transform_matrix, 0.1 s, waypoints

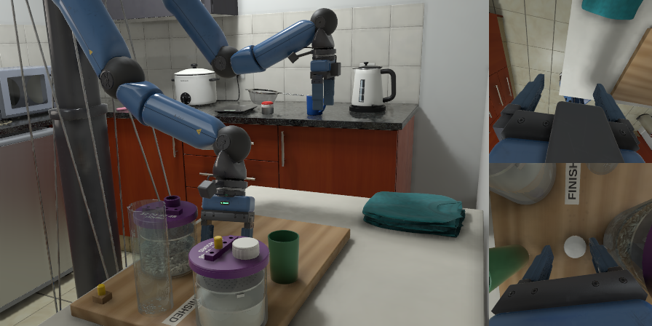R 579 -352 52, 6 -33 -94, -98 -19 0, 68. L 596 229 280, 0 0 -100, 0 -100 0, 94. Base. Camera 996 -1082 456, -44 87 -25, 90 44 -4
right matrix: 0.181 -0.981 0.063 0.579 -0.924 -0.191 -0.330 -0.352 0.336 0.001 -0.942 0.052; gripper: 0.068
left matrix: 1.000 0.000 0.002 0.596 0.000 -1.000 0.000 0.229 0.002 0.000 -1.000 0.280; gripper: 0.094
base: 0.000 0.000 0.000

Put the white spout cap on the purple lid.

right matrix: 0.181 -0.981 0.065 0.579 -0.924 -0.192 -0.330 -0.355 0.336 -0.001 -0.942 0.045
left matrix: 1.000 0.000 0.002 0.596 0.000 -1.000 0.000 0.229 0.002 0.000 -1.000 0.279
